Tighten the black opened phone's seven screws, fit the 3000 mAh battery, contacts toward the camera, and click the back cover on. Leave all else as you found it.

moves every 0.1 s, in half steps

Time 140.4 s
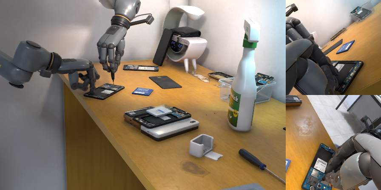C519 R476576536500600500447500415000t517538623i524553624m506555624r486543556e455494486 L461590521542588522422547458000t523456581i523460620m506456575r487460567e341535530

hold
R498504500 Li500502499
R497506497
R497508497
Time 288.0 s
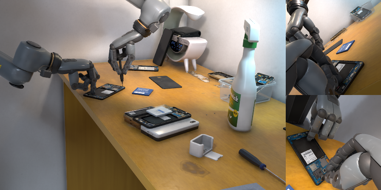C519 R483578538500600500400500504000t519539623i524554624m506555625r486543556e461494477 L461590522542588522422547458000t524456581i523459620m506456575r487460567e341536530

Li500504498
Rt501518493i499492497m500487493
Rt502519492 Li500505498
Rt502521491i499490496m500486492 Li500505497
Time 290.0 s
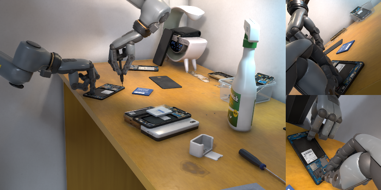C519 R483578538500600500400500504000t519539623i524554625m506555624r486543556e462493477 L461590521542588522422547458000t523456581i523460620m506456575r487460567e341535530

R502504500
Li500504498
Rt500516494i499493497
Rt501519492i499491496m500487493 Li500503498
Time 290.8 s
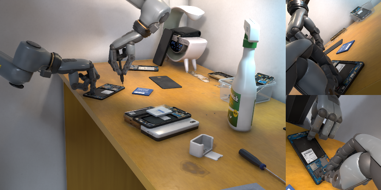C519 R483578538500600500400500504000t519539623i524554624m506555624r486543556e461493477 L461590522542588522422547458000t523456581i523460620m506456575r487460567e341535530

Rt500518492i499491496m500487493 Li500504498
Rt501521491i499490496m500486492
Rt501522490i499489496
Li500504498
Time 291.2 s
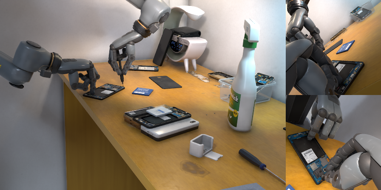C519 R483578538500600500400500504000t520539622i524554624m506555624r486543556e461493477 L461590522542588522422547458000t523456581i523460620m506456575r487460567e341535530

hold
R501500502i499489495m500485492
R501496502 Li500505498
R500494500t500516493i499492496m500488493
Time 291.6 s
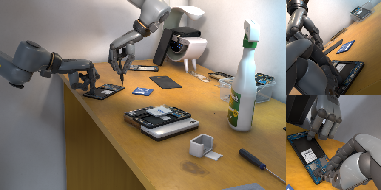C519 R483577538500600500400500504000t520539622i524554624m506555624r486543556e462493477 L461590521542588522422547458000t523456581i523461620m506456575r487460567e341535530

Rt499514494i500493497m500489494
R502502500 Li500504497
R501506502
R501508502 Li500504498
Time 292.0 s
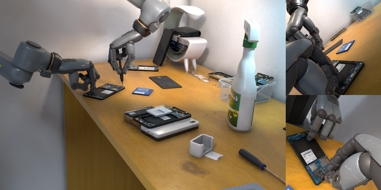C519 R483578538500600500400500504000t519539622i524554624m506555624r486543556e462493476 L461590522542588522422547458000t523456581i523460620m506456575r487460567e341535530

hold
hold
R502504500
R502504500
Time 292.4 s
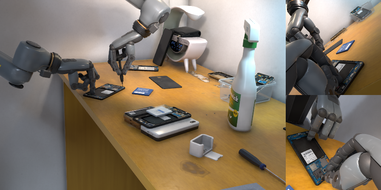C519 R483578538500600500400500504000t519539622i524554624m506555624r486543556e461493477 L461590521542588522422547458000t523456581i523460621m506456575r487460567e341535530

Rt500516494 Li500503498
Rt500515494
Rt500516494
Rt500519493i499492497m500487494
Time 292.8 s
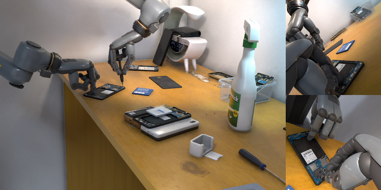C519 R483578538500600500400500504000t519539622i524554624m506555624r486543556e461493477 L461590522542588522422547458000t523456581i523460620m506456575r487460567e341535530

Rt501521491i499490496m500486492
Rt501522490
Ri499489495
Rt500519492i499490496 Li500504498
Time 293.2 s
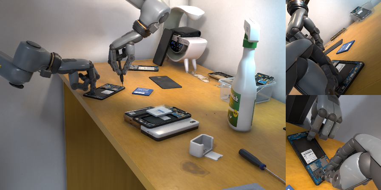C519 R483578538500600500400500504000t520540622i524554624m506555624r486543556e461493477 L461590522542588522423547458000t523456581i523460620m506456575r487460567e341535530

Rt500518493i499491497m500487493
R502502500t500519492i499491496
R502498500t500521490i499489495m500485491
R502494500m500485492 Li500504498
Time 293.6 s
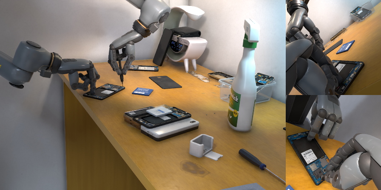C519 R483578538500600500400500504000t519539622i524554624m506555624r486543556e462493477 L461590522542588522422547458000t523456581i523460620m506456575r487460567e341535530

Rt499514494i500493497m500489494
Li500504498
R502504500
R502506500i500494498
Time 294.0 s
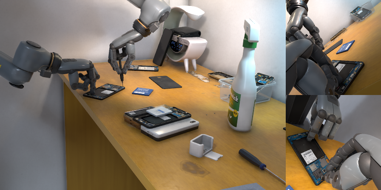C519 R483578537500600500400500504000t519539622i524554624m506555624r486543556e462493476 L461590522542588522422547458000t523456581i523460620m506456575r487460567e341535530

R502506500
R501506502
Rt500516494i499493497
Rt500518493i499491497m500487493
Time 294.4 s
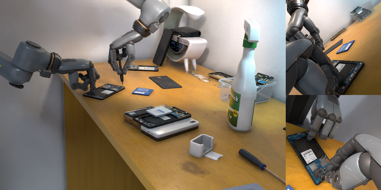C519 R483578538500600500400500504000t519539622i524554624m506555624r486543556e461493477 L461590521542588522423547458000t523456581i523460620m506456575r487460567e341535530

Rt500521491i499490496m500486492
Rt501522491
Rt500519492i499492496m500487493
Rt500520492i499491496
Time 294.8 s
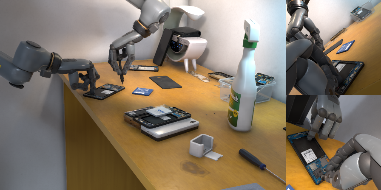C519 R483578538500600500400500504000t519539622i524554624m506555624r486543556e461493477 L461590522542588522422547458000t523456581i523460620m506456575r487460567e341535530

Rt499514494i500494497m500489494
hold
Rt499515494i499493497
Rt499514495
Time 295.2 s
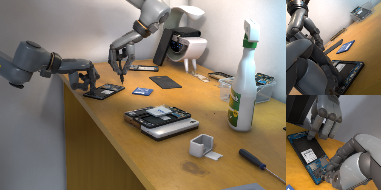C519 R483578538500600500400500504000t519539622i524554624m506555624r486543556e461493477 L461590522542588522422547458000t523456581i523460620m506456575r487460567e341535530

hold
Rt499515494
Rt500518492i499492497m500488493
R500502500t500520492i499491497m500487493
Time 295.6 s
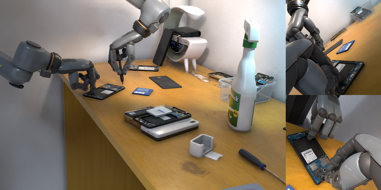C519 R483578538500600500400500504000t519539622i524554624m506555624r486543556e461493477 L461590522542588522422547458000t523456581i523460620m506456575r487460567e341535530

R500494500
R502486499t500517493i499492497m500488493
R502486499t499514494i500493497m500489494
R500496498
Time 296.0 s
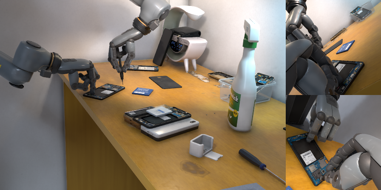C519 R483576537500600500400500504000t519539622i524554624m506555624r486543556e463493475 L461590521542588522422547458000t523456581i523460620m506456575r487460567e341535530

R500504500
R502510500
R502512500
R502510500
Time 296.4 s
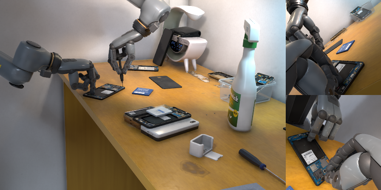C519 R483578537500600500400500504000t519539622i524554624m506555624r486543556e462493475 L461590522542588522422547458000t523456581i523460620m506456575r487460567e341535530

R500506502
R501504502
R502504500
R502504500
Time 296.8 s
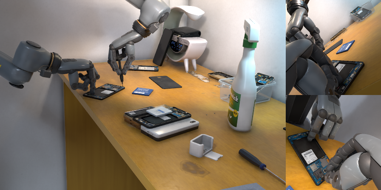C519 R482578537500600500400500504000t519539622i524554624m506555624r486543556e462493476 L461590522542588522422547458000t523456581i523460620m506456575r487460567e341535530

Ri500494498
Rt500517493i499493497m500488493
Rt500520492i499491497m500487493
Rt501522491i499490496m500486492
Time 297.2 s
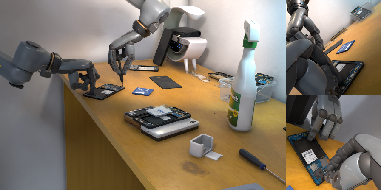C519 R482578537500600500400500504000t519539622i524554624m506555624r486543556e462493476 L461590522542588522422547458000t523456581i523460620m506456575r487460567e341535530

hold
hold
hold
hold
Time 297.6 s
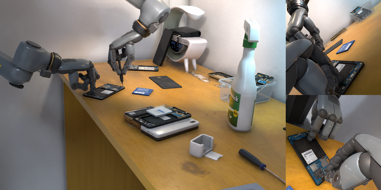C519 R482578537500600500400500504000t519539622i524554624m506555624r486543556e462493476 L461590522542588522422547458000t523456581i523460620m506456575r487460567e341535530

hold
R502504500500504500500
R501506502500530500500
R503506503500560500500e528506425
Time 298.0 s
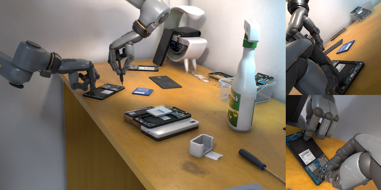C519 R482578538500600500402501518000t519539622i524554624m506555624r486543556e463494473 L461590522542588522423547458000t523456581i523460620m506456575r487460567e341535530

R506506501502588500500
R506508501501604502500e528504381
R506508501501608502500e521496386
R506508501502604500500
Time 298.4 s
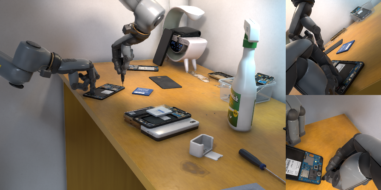C519 R483578538501600499439501579000t520539622i524554624m506555624r486543556e469494451 L461590522542588522422548458000t523456581i523460620m506456575r487460567e341535530

R506508499502594500500
R504508499501582502500e494504437
R502508500501576502500e475540443
R502508500502578500500e459566449
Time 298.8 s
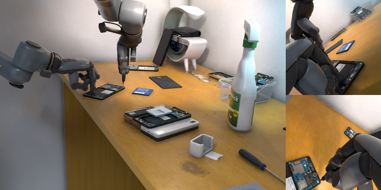C519 R484578539500600499495501600000t519539622i524554624m506555624r486543556e468495436 L461590522542588522422547458000t523456581i523460620m506456575r487460567e341535530

R502508499502580500500e448576459 Li500503498
R502508499502582500500
R505508497500594500500
R507508496500608500500 Li500504498
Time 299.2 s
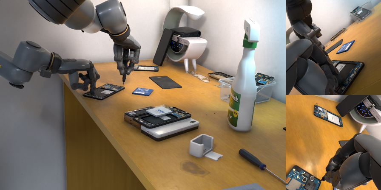C519 R485578538499600500556501583000t519539622i524554624m506555624r486543556e456512431 L461590522542588522422547458000t524456581i523460620m506456575r487460567e341535530

R505508495500614500500
R503508495500616500500e431562564
R501508494498616500500e442544581 Li500504498
R499508494498616500500e446532596
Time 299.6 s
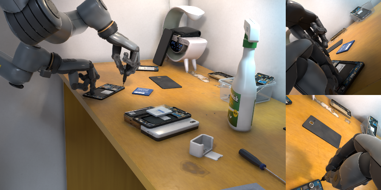C519 R485578537499600501599501513000t520539622i524554624m506555624r486543556e442525443 L461590521542588522423548458000t523456581i523461620m506456575r487460567e341535530

R497508495498614500500e450518607 Li500505498
R495510497498614500500e463498611
R493508496498614501500e473482615
R495508497498614501500e474470617 Li500504497
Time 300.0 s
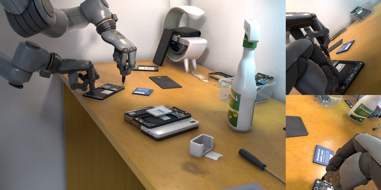C519 R485578536500600501576501435000t520539622i524554624m506555624r486543556e434526465 L461590521542588522422547458000t523457581i523460621m506456575r487460567e341535530

R494510499498614501500e480454617 Li500504497
R492510500498610501500e493440605 Li500503498
R490508500498572501500e503454566
R494508499498530501500
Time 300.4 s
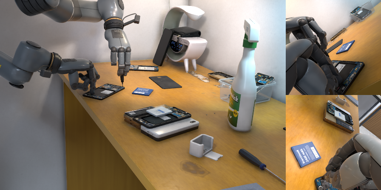C519 R483578536501600500524500403000t520539622i524553624m506555624r486543556e432516485 L461590522542588522422547458000t523456581i523461620m506456575r487460567e341535530

R499510498500506502500 Li500503498
R500508500t499521490 Li500504498
hold
hold
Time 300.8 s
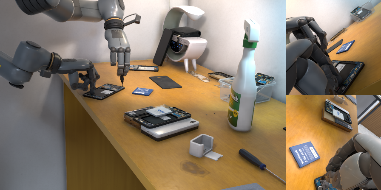C519 R483578536501600500523500403000t519540622i524553624m506555624r486543556e432516486 L461590521542588522423548458000t523456581i523461620m506456575r487460567e341535530

R500498500
R500488500500496502500 Li500504498
R504486501500478500500t499518492i499491496m500487493
R506494501500452500500t499514495i500494497m500489494
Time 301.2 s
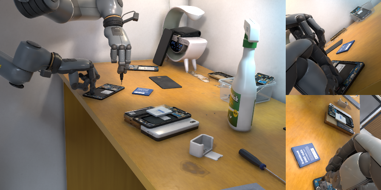C519 R483576536500600500534500406000t519539622i524553624m506555624r486543556e432517483 L461590522542588522422547458000t523456581i523461620m506456575r487460567e341535530

R506498499500422500500
R508500502500398500500t499517494i499492497m500488494
R508500502500388500500t500520492i499491497m500487493
R507500504500386500500t500522490i499490496m500486492
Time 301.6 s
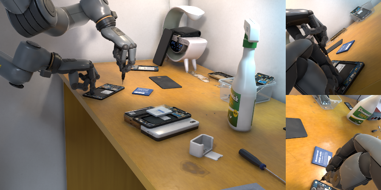C519 R485575536500600500589500454000t519539623i524554624m506555624r486543556e435526465 L461590522542588522422547458000t523456581i523461620m506456575r487460567e341535530

R509500504500384500500m500485492e544502385
R507500506500386500500e551486389
R505500505500386500500e551472397
R504500507502386500500
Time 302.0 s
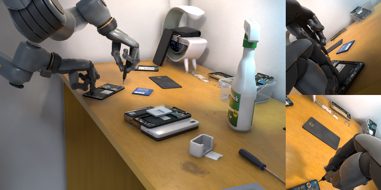C519 R485575537500600499593500536000t519540622i524554624m506555625r486543556e444524442 L461590522542588522422547458000t523456581i523461620m506456575r487460567e341535530

R504498507502386500500
R503500505502386500500e567430442 Li500503498
R503500505501392502500
R505498503501398502500
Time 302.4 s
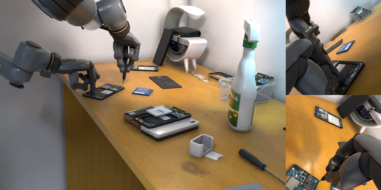C519 R484576538501600499537501593000t519540622i524554624m506555625r486543556e458510430 L461590522542588522422547458000t523456581i523461620m506456575r487460567e341535530

R505496503501408502500
R505498503501418502500
R505498503501424502500
R505498503500424500500 Li500504498
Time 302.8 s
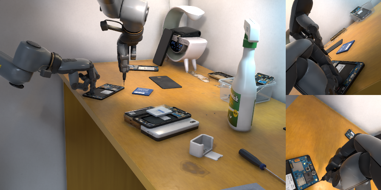C519 R485576537501600499477501597000t519540622i524554624m506555625r486543556e469494435 L461590522542588522422547458000t523456581i523461619m506456575r487460567e341535530

R501496504500420500500
R499496504501414502500
R500498502499402504500
R500498502500392502500
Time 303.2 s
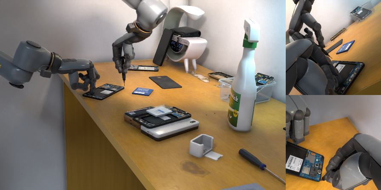C519 R484577537501600500421501561000t519540622i524554624m506555625r486543556e469495450 L461590521542588522422547458000t523456581i523461619m506456575r487460567e341535530

R499498504500386502500
R500498502498392501500
R498496501498432501500
hold
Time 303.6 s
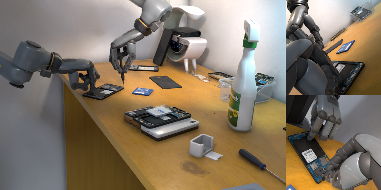C519 R483576537500600501400500504000t519540622i524554624m506555625r486543556e463494474 L461590522542588521422547458000t523456581i523462619m506456575r487460567e341535530

R502498500498496500500
Rt499514494i499493497m500488493
Rt499513495m500489494
Rm500488494
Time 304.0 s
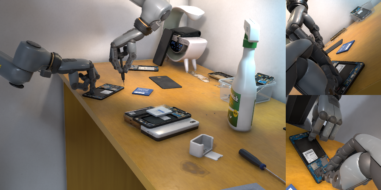C519 R484576537500600500400500503000t519539622i524554624m506555624r486543556e462493475 L461590522542588522422547458000t523456581i523462619m506456575r487460567e341535530

Ri500494498m500489494
R502500500
hold
hold
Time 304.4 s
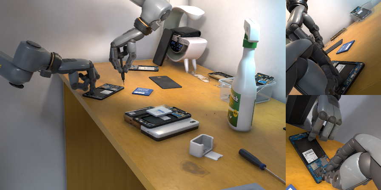C519 R484576537500600500400500503000t519539623i524554624m506555624r486543556e462493475 L461590522542588522422547458000t523456581i523462619m506456575r487460567e341535530

hold
hold
hold
R498504501
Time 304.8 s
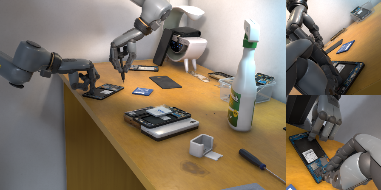C519 R484576537500600500400500503000t519539623i524554624m506555624r486543556e462493475 L461590522542588522422547458000t523456581i523462619m506456575r487460567e341535530

R495508503
R496506501
hold
R500504502
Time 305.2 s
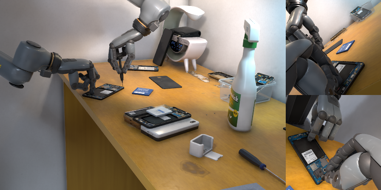C519 R483577537500600500400500503000t519539623i524554624m506555624r486543556e462494475 L461590521542588522422547458000t523456581i523462619m506456575r487460567e341535530

R499508504
R499508504
R501506502
R502504500
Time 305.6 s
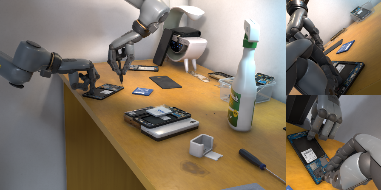C519 R482578538500600500400500503000t519539623i524554624m506555624r486543556e461494476 L461590522542588522422547458000t523456581i523462619m506456575r487460567e341535530

hold
hold
hold
hold
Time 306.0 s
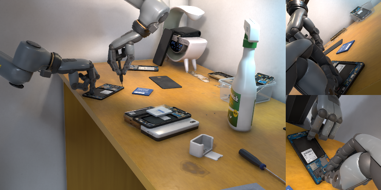C519 R482578538500600500400500503000t519539623i524554624m506555624r486543556e461494476 L461590521542588522422547458000t523456581i523462619m506456575r487460567e341535530

hold
hold
hold
hold
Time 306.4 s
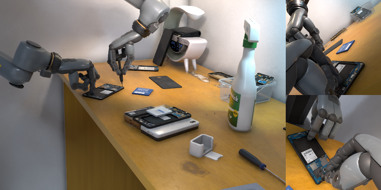C519 R482578538500600500400500503000t519539623i524554624m506555624r486543556e461494476 L461590521542588522422547458000t523456581i523462619m506456575r487460567e341535530

hold
hold
R502498500
R502496500
